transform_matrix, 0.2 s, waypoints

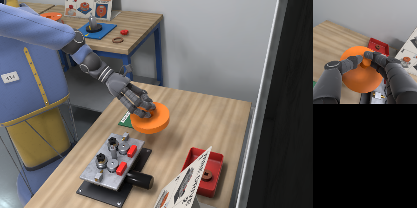R 760 282 167, 70 42 -57, 64 -72 25, 10, tips 0 -17 175, 15 6 174, -15 24 179. Base. Camera 1440 -158 809, -65 45 -61, 61 79 -6
matrix: 0.309 0.643 0.701 0.760 0.546 -0.723 0.423 0.282 0.779 0.252 -0.574 0.167; gripper: 0.010; thumb: 0.000 -0.017 0.175; index: 0.015 0.006 0.174; middle: -0.015 0.024 0.179
base: 0.000 0.000 0.000

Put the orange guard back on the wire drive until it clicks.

matrix: 0.312 0.650 0.693 0.771 0.550 -0.718 0.427 0.235 0.775 0.248 -0.582 0.186; gripper: 0.000; thumb: 0.000 -0.008 0.172; middle: -0.015 0.004 0.172
